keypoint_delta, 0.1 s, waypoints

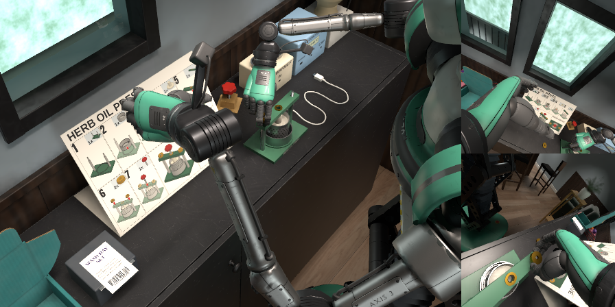R 93 1007 1025, 0 100 -1, -18 -1 -98, 23, tips 15 28 124, 24 66 125, 6 66 125, -10 41 64, -21 39 58. L -98 606 662, 15 55 82, 99 -6 -14, 96, tips 15 12 123, 21 -106 124, 4 -106 125, -13 -107 122, -28 -104 102. Base. Camera 1150, 0 75 66, 100 0 0

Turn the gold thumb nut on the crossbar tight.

R500499502513500479487501526t502512497i499492498m500491497r500500497l501500498 L500500500501501500500501500 B501500500
